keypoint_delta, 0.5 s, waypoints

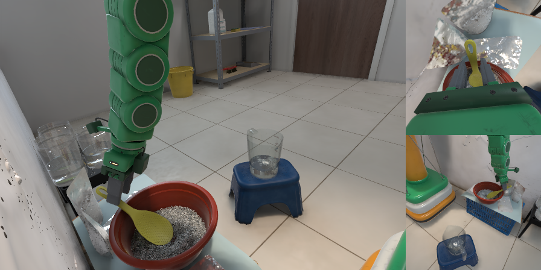R -224 332 394, -38 92 -6, 16 13 98, 33. Camera 677, -4 46 89, 100 10 0

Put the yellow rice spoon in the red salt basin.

R531415497492493446510508554
